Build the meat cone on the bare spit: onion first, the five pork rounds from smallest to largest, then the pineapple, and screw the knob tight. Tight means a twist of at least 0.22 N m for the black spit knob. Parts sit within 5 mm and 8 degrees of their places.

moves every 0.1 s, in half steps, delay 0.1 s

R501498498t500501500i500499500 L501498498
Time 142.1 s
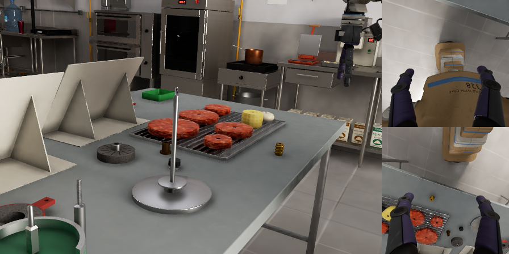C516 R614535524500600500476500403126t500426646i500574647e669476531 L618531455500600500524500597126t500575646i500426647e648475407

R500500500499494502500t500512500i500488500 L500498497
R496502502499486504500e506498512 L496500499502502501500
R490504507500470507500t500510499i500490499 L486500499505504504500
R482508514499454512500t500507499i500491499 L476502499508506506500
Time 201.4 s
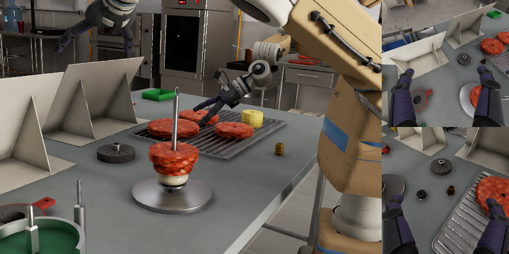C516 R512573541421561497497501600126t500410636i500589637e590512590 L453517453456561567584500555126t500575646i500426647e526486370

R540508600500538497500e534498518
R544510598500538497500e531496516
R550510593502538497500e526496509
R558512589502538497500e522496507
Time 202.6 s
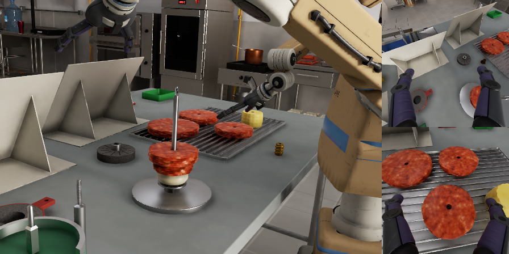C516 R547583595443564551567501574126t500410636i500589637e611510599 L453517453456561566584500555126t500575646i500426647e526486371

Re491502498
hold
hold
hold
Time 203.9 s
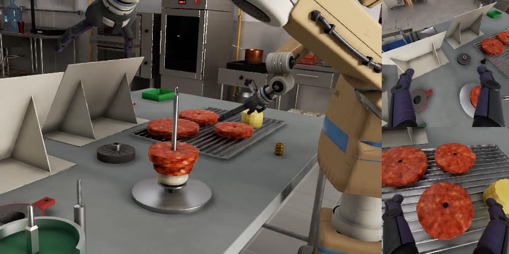C516 R548587596444564553569500573126t500410636i500589637e609512598 L453517453456561566584500555126t500575646i500426647e526486371

R501538496500500500500
R502534497
R502524497
R502512497
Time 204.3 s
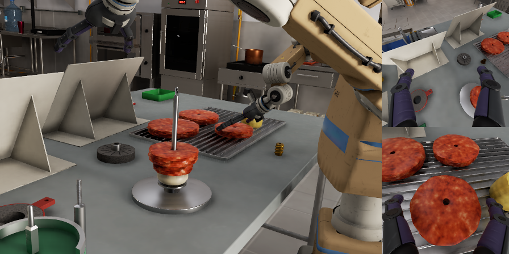C516 R548595597445564553569500572126t500410636i500589637e608517599 L453517453456561566584500555126t500575646i500426647e526486371

R502504497
hold
hold
hold
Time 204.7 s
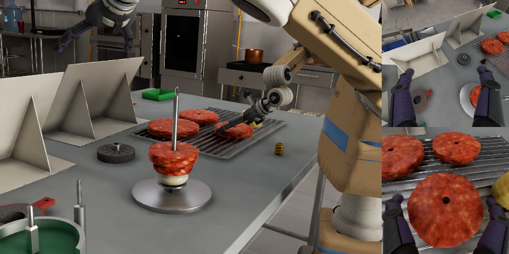C516 R548597596445564553569500572126t500410636i500589637e609519599 L453517453456561566584500555126t500575646i500426647e526486370

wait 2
R501496496t500514509i500488508e498508499
Re502512501
Rt500513507i500488507
Rt500506502i500498501
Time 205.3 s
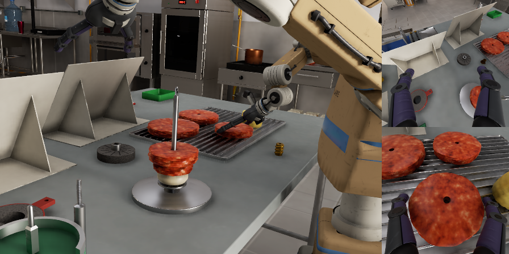C516 R548597596445564553569500572126t500420643i500582642e610520599 L453517453456561566584500555126t500575646i500426647e526486370

Rt500508502i500481506
Rt500520505i500461509
Rt500530507i500446508
Rt500531507
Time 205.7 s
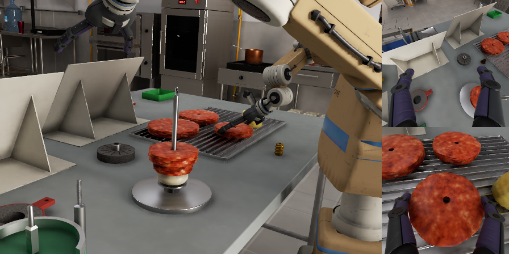C516 R548597596445564553569500572126t500424644i500579643e610520599 L453517453456561566584500555126t500575646i500426647e526486370

Rt500532507i500447507
hold
R501496498
R501488498
R500474497
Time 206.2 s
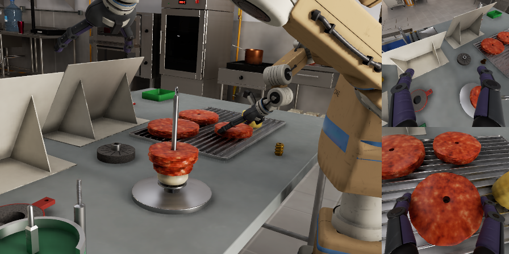C516 R548597596445564553569500572126t500424645i500579643e610520599 L453517453456561566584500555126t500575646i500426647e526486370

R495452494500498500500
R488434486502492501500
R478420476502486501500e499450494
R467412468500480500500e503436492
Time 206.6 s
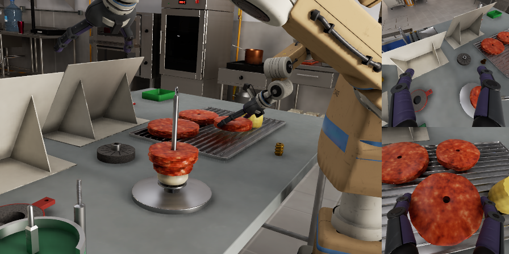C516 R546588595443564551567500574126t500424645i500579643e609516599 L453517453456561566584500555126t500575646i500426647e526486370

R456412459500476500500e509440492
R448416453500470500500e512460494
R446420449502468501500e509470494
R445420443502468501500
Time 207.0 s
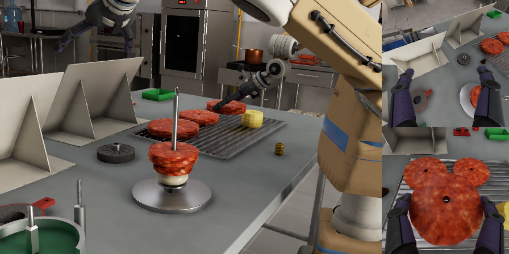C516 R536571586435564540552500585126t500424645i500579643e611504598 L453517453456561566584500555126t500575646i500426647e526486370

R448426436500468500500
R449430432499466502500
R450434427499466502500
R451436426499468502500
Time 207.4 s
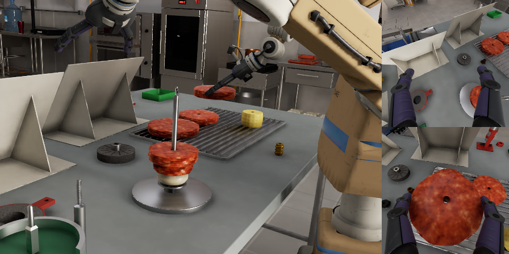C516 R524556573427564523530500595126t500424645i500579643e610498595 L453517453456561566584500555126t500575646i500426647e526486370

R452438424499468502500
R453440422500468500500
R455442421502468501500
R457446418499468502500
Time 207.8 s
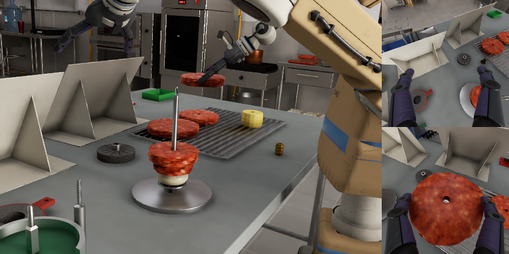C516 R513543556424564505506500600126t500424645i500579643e604492591 L453517453456561566584500555126t500575646i500426647e526486370

R463452412499466502500
R467458408499466502500
R472464404499468502500e456484465
R476472402499468502500e457484460
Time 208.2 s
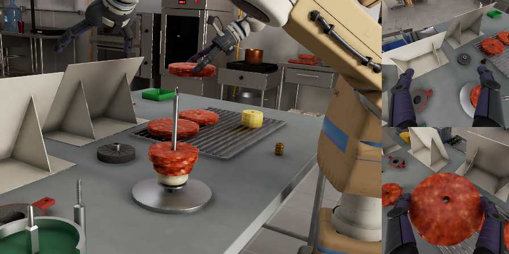C516 R504533537425564486481500598126t500424645i500579643e595488585 L453517453456561566584500555126t500575646i500426647e526486370

R477472400499468502500e457486458
R477474400499468502500e456486452
R480476400499468502500e457488450
R484478398499468502500
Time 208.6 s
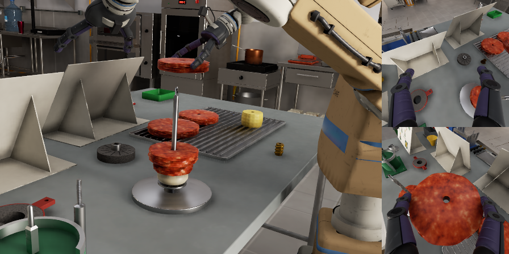C516 R498528514430564468458500591126t500424645i500579643e586484575 L453517453456561566584500555126t500575646i500426647e526486370

R491482398499468502500
R495488396500468500500
R500494400500468500500
R505496401499470502500
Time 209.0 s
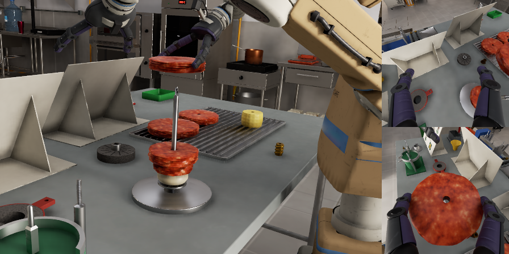C516 R495525491440564452437500578126t500424645i500579643e577483563 L453517453456561566584500555126t500575646i500426647e526486370

R506496412499474502500
R507496428499478502500
R506496449499484502500
R505496474499490502500
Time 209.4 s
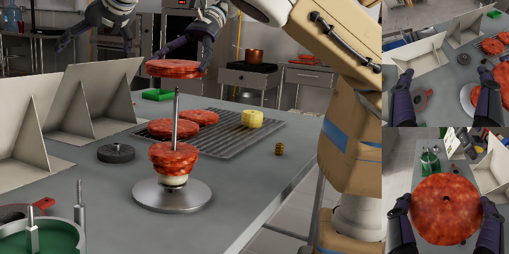C516 R496526469452564440422500562126t500424645i500579643e570484550 L453517453456561566584500555126t500575646i500426647e526486370

R504496491
hold
hold
hold
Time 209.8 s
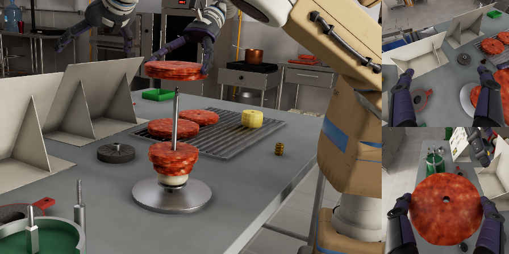C516 R496526467454564438420500560126t500424645i500579643e569484549 L453517453456561566584500555126t500575646i500426647e526486370

hold
hold
R504496505t500533506i500448507
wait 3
R508502503
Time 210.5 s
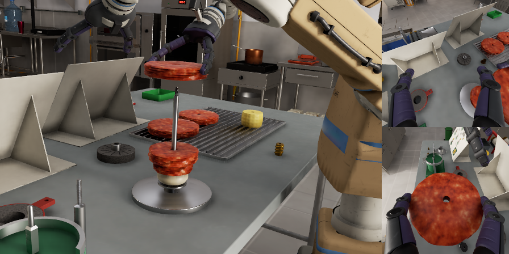C516 R496526467454564438420500560126t500424644i500579643e569484550 L453517453456561567584500555126t500575646i500426647e526486370

R509510504
R508516503
R506520502
R506522502
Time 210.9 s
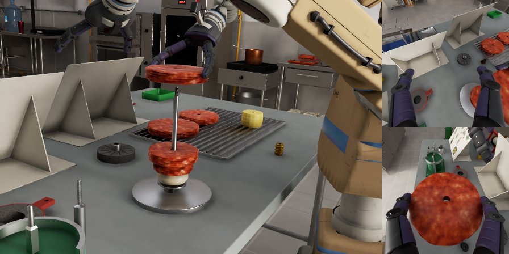C516 R496529467453564438420500560126t500424644i500579643e569486551 L453517453456561567584500555126t500575646i500426647e526486370

R506522502
R503524502
R503526502
R503532502
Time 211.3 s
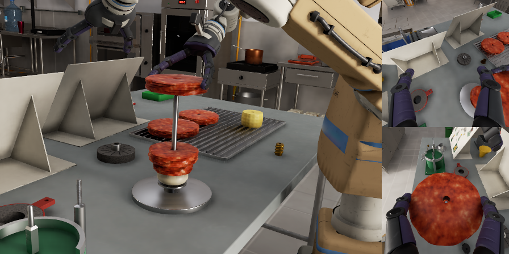C516 R496535467453564438420500560126t500424644i500579643e567489552 L453517453456561567584500555126t500575646i500426647e526486370

R504538501
R504546501
R505554504
R505560504
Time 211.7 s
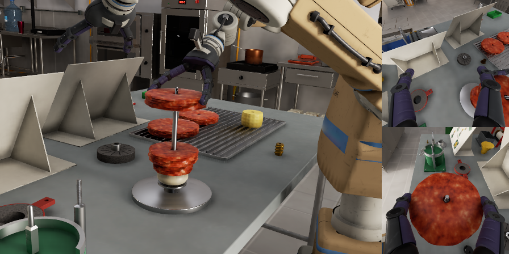C516 R496544467454564438420500560126t500424644i500579643e565494553 L453517453456561567584500555126t500575646i500426647e526486370

R506562502
R504558501
R503558502
R503554502
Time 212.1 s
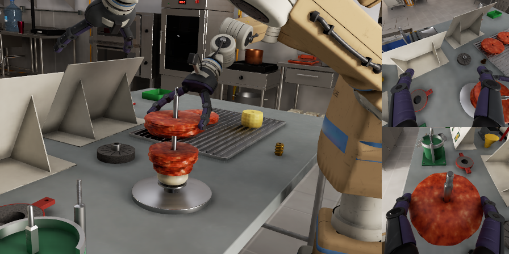C516 R496560467454564438420500560126t500424644i500579643e562504554 L453517453456561567584500555126t500575646i500426647e526486370

R503546502
R503528502
R506512502
R506502502
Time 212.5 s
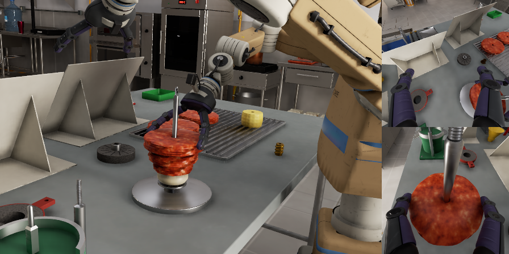C516 R496569467454564438420500560126t500424644i500579643e561509554 L453517453456561566584500555126t500575646i500426647e526486370

hold
hold
R502498501t500516505i500475507
Rt500501500i500500501
